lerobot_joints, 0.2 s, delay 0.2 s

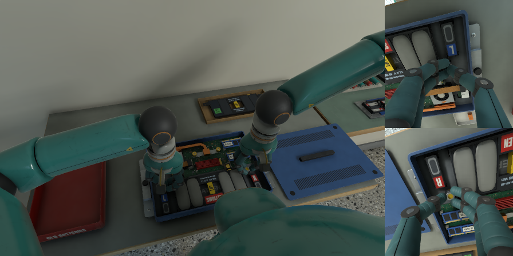R joints 103 55 -103 127 -93 62 -167, 329 -118 43, 0 1 -100, 20 98 1, 5, tips 0 -12 145, 12 11 147, -12 10 147. L joints 68 50 -61 126 -104 97 162, 331 118 47, 0 0 -100, 26 97 0, 0, tips 0 5 144, 12 -7 146, -12 -7 146. Torso joints 483. Base. Camera 49 127 592, 63 -17 -76, -24 -97 2
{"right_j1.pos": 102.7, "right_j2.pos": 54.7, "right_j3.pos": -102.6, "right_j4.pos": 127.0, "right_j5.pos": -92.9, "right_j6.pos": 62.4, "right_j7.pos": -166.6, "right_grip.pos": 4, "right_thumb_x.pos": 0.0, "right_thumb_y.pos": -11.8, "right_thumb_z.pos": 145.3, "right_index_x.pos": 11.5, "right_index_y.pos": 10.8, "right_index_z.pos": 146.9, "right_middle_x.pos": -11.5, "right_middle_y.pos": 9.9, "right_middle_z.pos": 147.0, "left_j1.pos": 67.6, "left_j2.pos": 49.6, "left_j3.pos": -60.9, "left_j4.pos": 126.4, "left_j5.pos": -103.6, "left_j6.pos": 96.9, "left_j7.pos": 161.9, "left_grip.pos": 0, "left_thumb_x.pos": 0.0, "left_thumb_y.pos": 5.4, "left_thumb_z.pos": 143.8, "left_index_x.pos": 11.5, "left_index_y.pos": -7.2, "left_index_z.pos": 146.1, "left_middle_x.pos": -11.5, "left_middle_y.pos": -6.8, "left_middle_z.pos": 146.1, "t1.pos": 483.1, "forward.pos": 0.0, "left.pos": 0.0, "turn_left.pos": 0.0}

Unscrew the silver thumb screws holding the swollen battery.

{"right_j1.pos": 102.7, "right_j2.pos": 54.7, "right_j3.pos": -102.6, "right_j4.pos": 126.9, "right_j5.pos": -92.8, "right_j6.pos": 62.4, "right_j7.pos": -166.6, "right_grip.pos": 0, "right_thumb_x.pos": 0.0, "right_thumb_y.pos": -6.8, "right_thumb_z.pos": 143.3, "right_index_x.pos": 11.5, "right_index_y.pos": 6.6, "right_index_z.pos": 145.5, "right_middle_x.pos": -11.5, "right_middle_y.pos": 7.7, "right_middle_z.pos": 146.3, "left_j1.pos": 67.4, "left_j2.pos": 49.4, "left_j3.pos": -60.7, "left_j4.pos": 126.3, "left_j5.pos": -103.8, "left_j6.pos": 97.1, "left_j7.pos": 164.6, "left_grip.pos": 0, "left_thumb_x.pos": 0.0, "left_thumb_y.pos": 3.0, "left_thumb_z.pos": 142.8, "left_index_x.pos": 11.5, "left_index_y.pos": -4.2, "left_index_z.pos": 144.3, "left_middle_x.pos": -11.5, "left_middle_y.pos": -3.1, "left_middle_z.pos": 144.6, "t1.pos": 483.0, "forward.pos": -0.1, "left.pos": 0.0, "turn_left.pos": 0.0}
